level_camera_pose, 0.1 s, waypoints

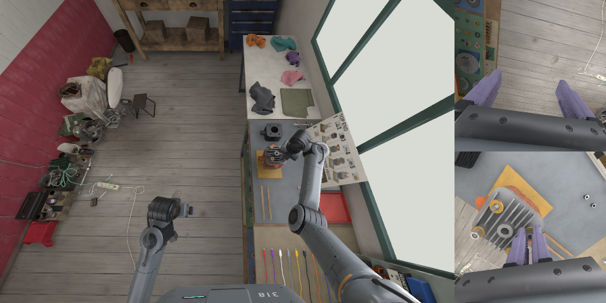R 313 780 306, 0 100 0, 78 0 -63, 12. L -203 720 26, 0 100 0, -100 0 -3, 94. Base. Head -2 66. Camera 1008, 0 92 40, 100 0 0
R578695326500600500578500437012 L449680257500600500400500497094 B500500500 E500500

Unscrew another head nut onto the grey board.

R578695326500600500590500457022
